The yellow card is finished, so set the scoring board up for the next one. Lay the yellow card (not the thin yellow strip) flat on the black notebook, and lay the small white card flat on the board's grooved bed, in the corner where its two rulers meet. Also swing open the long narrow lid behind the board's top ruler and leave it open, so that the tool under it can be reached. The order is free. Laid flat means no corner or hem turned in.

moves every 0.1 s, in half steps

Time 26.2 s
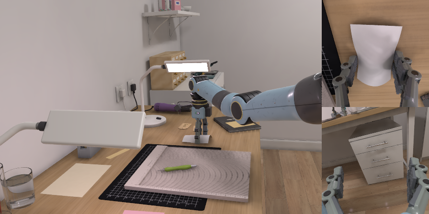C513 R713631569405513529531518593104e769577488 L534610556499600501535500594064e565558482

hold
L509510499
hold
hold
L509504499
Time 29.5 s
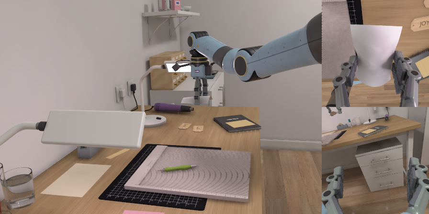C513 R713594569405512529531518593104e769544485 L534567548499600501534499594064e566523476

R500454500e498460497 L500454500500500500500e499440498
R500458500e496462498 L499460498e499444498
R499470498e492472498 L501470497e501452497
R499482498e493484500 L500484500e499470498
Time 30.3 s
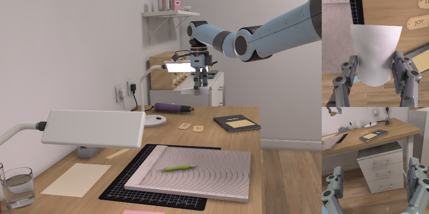C513 R713586569405512529531518593104e767536485 L534558549499600501534499594064e566510475

hold
L497504481507500503500
L493512459513500509500
L491520446516498511500
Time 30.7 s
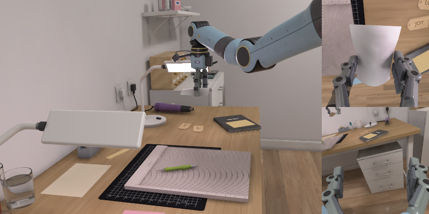C513 R713586569405512529531518593104e767536485 L534559545497600506535496594064e568521472

L491520442518498512500
L487528428521498518500
L484534413524498523500
L483534404527496523500
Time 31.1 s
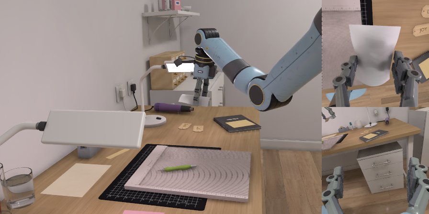C513 R713586569405512529531518593104e767536485 L531564531485597521534485593064e573545456

L482532402525496524500
L482534402523496525500
L485536403518496524500
L487540402508496516500
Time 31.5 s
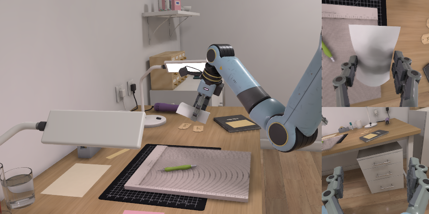C513 R713585569405512529531518593104e767536485 L527571511468587537535475590064e578563431

L486546400497496507500
L486556400484496494500
L487560399475496483500
L489562402470496476500
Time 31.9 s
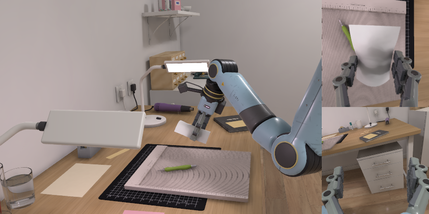C513 R713585569405512529531518593104e767536485 L525582491469591529533482593064e573566411

L492562406471496473500
L493564412473498472500
L494562421474498471500
L496562427477500467500
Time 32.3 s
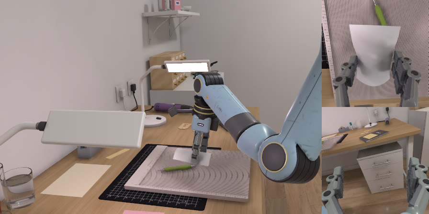C513 R713585569405512529531518593104e767536485 L523595472486599510529494596064e562563398

L497558440482500471500
L497548466489500483500
L500536488
L502522499
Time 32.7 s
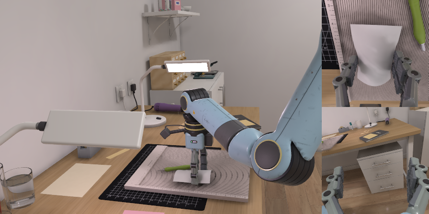C513 R713585569405512529531518593104e767536485 L522605464500600501528499596064e558561394

L501514502
hold
L500502500500500500526
hold
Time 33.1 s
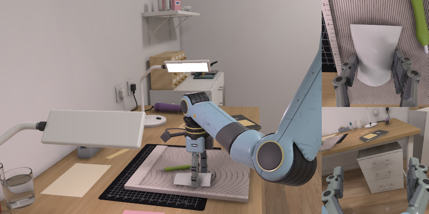C513 R713585569405512529531518593104e767536485 L523607465500600501528499596064e559562394

hold
L500498500
hold
hold
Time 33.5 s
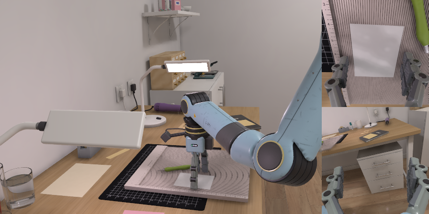C513 R713585569405512529531518593104e767536485 L523607464500600501528499596090e559562394

L498496501501498502495
L497484499502494506500
L494476499503488512491
L493480500505482518500
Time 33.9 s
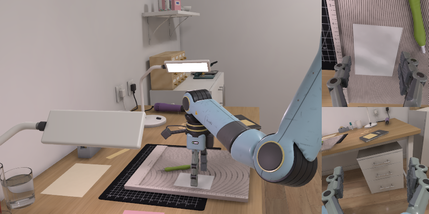C513 R713585569405512529531518593104e767536485 L522604464495600502524499597081e559562393

L491488501506478525495
L491492501506476525500
L490490499506476525495
L492490498506476525500
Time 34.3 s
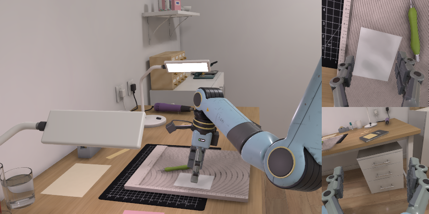C513 R713585569405512529531518593104e767536485 L520602465478597504508497600071e564564392

L492492498507478526496
L491492501507478526500
L490490499506476525495
L492490498506476525500
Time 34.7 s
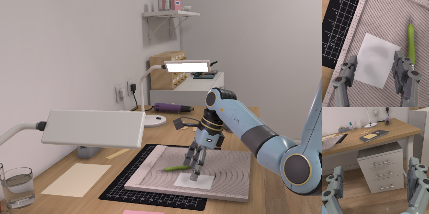C513 R713585569405512529531518593104e767536485 L518600465460592504492492599062e573567392

L493492500505480523500
L497496499503488515500
hold
hold
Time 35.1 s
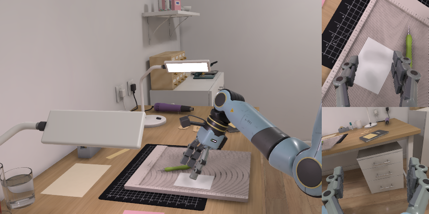C513 R713585569405512529531518593104e767536485 L517599465450587502484488598062e579569394

hold
L503514501499502503488
L503530501500502507500
L503534501
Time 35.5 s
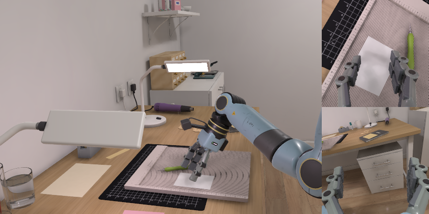C513 R713585569405512529531518593104e767536485 L518602465448586502485488598050e581569394

L502526499
L500514500
L496506498
L480504494501500509500
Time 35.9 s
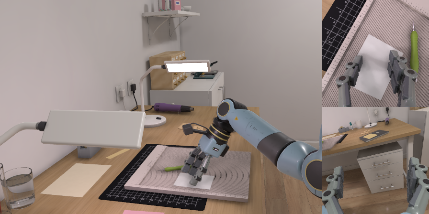C513 R713585569405512529531518593104e767536485 L518605465447585502485488598050e583570393

L459504488502498518500
L447504489501496521500
L442504492501496521500
L442502499500498519500
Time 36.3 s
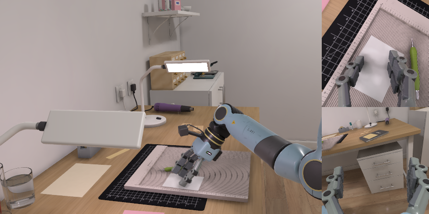C513 R713585569405512529531518593104e767536485 L508605463437577502485485598049e580569392

L444502505500500514500
L443502508501500513500
L444502510501500513500
L456502509500500512500
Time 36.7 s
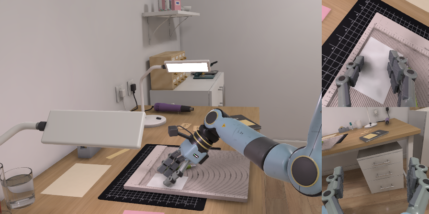C513 R713585569405512529531518593104e767536485 L497605465429570502486484598049e575568394

L469502508501500509500
L479504504502500506500
L487504501
hold
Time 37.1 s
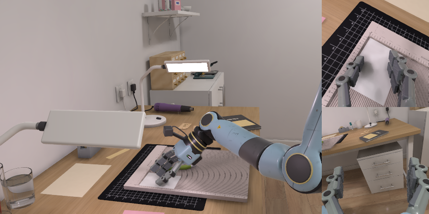C513 R713585569405512529531518593104e767536485 L493605466426567502487483598049e574568396

hold
hold
L494484502501500490500
L493468507499502479500
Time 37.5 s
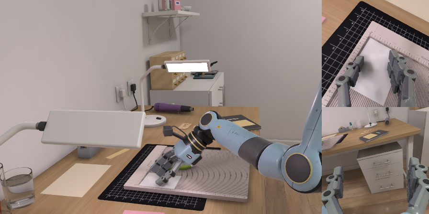C513 R713585569405512529531518593104e767536485 L493604466428569502487483598049e573567396

L490466518497508473500
L493480530495514470503
L492492543492518469503
L490500551492522469500
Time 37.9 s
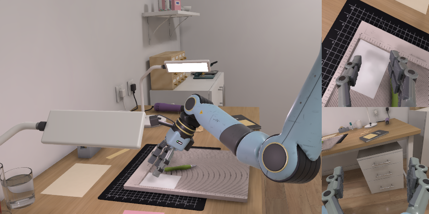C513 R713585569405512529531518593104e767536485 L491600472443582504492490599053e562563401

L490504551492522469500
L492502550492522469500
L492502550491522470500
L491502553491524470500
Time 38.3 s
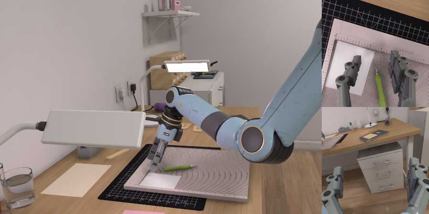C513 R713585569405512529531518593104e767536485 L489601483463593505506497600053e554558414

L491502553492522469503
L492502550492522469500
L492502550492522469500
L494500547493522471500
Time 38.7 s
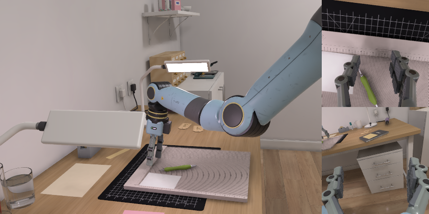C513 R713585569405512529531518593104e767536485 L488602493485599503522500597056e547547431

L498498530496514483500
hold
L499500498500500500500
L499500498
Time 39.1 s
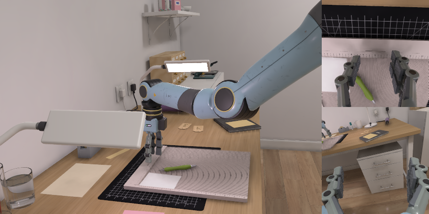C513 R713585569405512529531518593104e767536485 L487601497493600502528500596056e545541438

hold
L500502500500500500497
L496514500498498494500
L493526500497498488500
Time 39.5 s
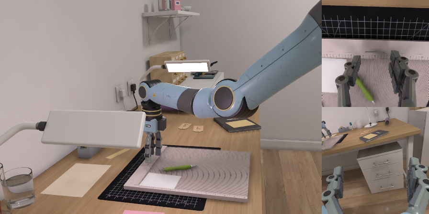C513 R713585569405512529531518593104e767536485 L487603497495600502528500596053e544539439

L496524500
L498516501498500497500
hold
L502504499500500500500
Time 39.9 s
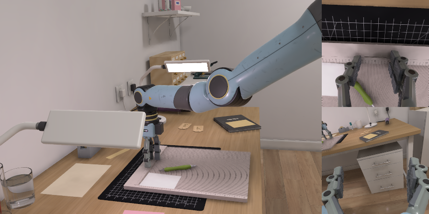C513 R713585569405512529531518593104e767536485 L486606498499600500527500596053e542534443

hold
L502504499500500500490
L502504499500500500490
L502504499500500500490
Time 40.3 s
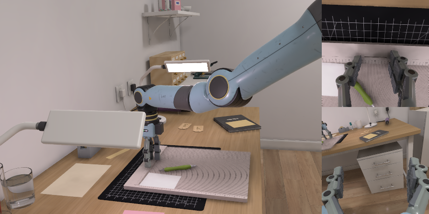C513 R713585569405512529531518593104e767536485 L486606498499600500527500596048e542534443

L500506500500500500491
hold
hold
L500502500
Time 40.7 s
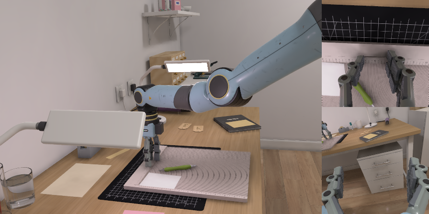C513 R713585569405512529531518593104e767536485 L486606498499600500527500596042e542534443

L499498498500500500496
L497492499502500503500
L496488500504500509500
L494486502504500514500
